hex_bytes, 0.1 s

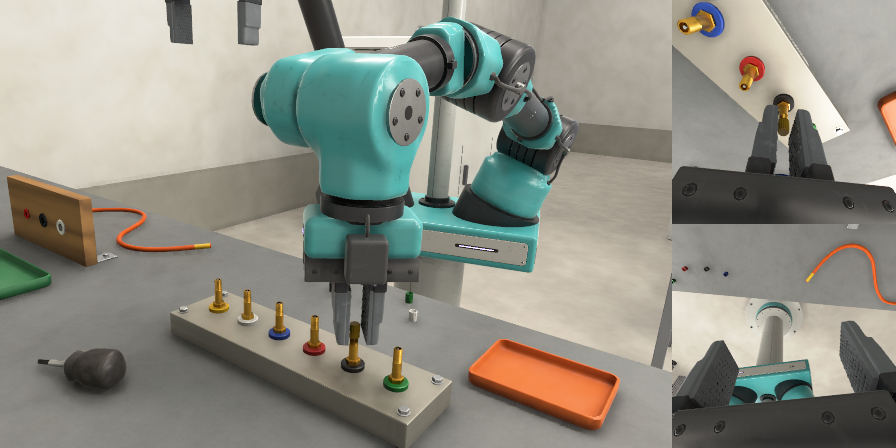R -165 -37 760, 0 100 0, -93 0 36, 94. L 25 218 434, 0 100 1, 100 0 9, 14. Camera 288, 1 28 96, 100 -3 0

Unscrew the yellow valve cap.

800800800800800800000800800800800803A86D98
